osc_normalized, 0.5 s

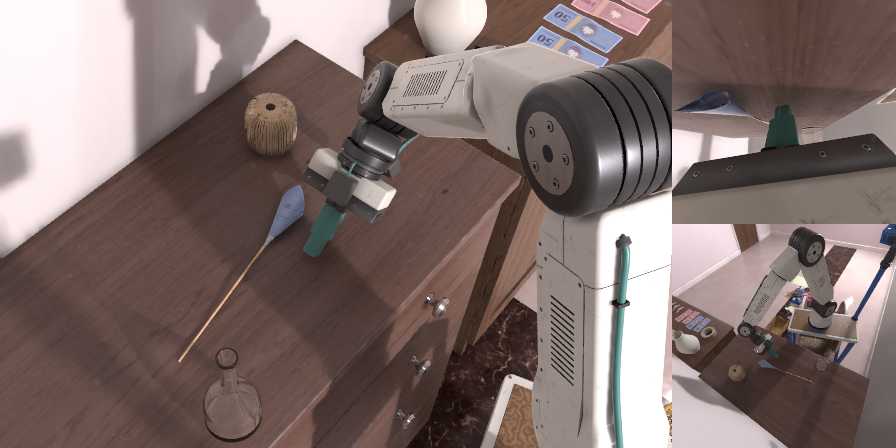R 643 -248 25, 20 65 -73, -98 18 -11, 0. Camera 404 364 956, 20 -57 -80, -92 -39 5

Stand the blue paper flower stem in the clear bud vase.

[0.325, 0.171, 0.079, -0.010, -0.111, 0.091, 0.71]
